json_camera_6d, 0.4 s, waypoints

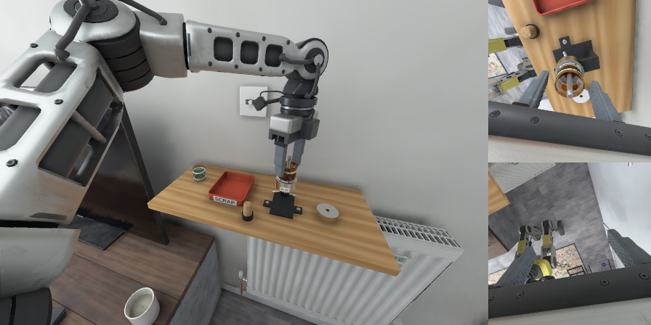R 486 -21 -23, 0 88 47, 88 22 -42, 110. L 105 6 385, 0 88 47, 72 -33 61, 62. Base. Head 28 28. Camera 1269, 0 -88 -47
{"right": {"position": [0.486, -0.021, -0.023], "rotation": [0.473, -0.413, 0.778, 0.881, 0.222, -0.417], "gripper": 0.110}, "left": {"position": [0.105, 0.006, 0.385], "rotation": [-0.696, -0.341, 0.632, 0.718, -0.328, 0.614], "gripper": 0.062}, "base": [0.000, 0.000, 0.000], "head": [0.492, 0.488]}

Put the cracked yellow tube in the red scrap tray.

{"right": {"position": [0.486, -0.021, -0.023], "rotation": [0.472, -0.413, 0.778, 0.881, 0.221, -0.418], "gripper": 0.110}, "left": {"position": [0.105, 0.020, 0.393], "rotation": [-0.694, -0.342, 0.633, 0.720, -0.327, 0.612], "gripper": 0.062}, "base": [0.000, 0.000, 0.000], "head": [0.489, 0.488]}
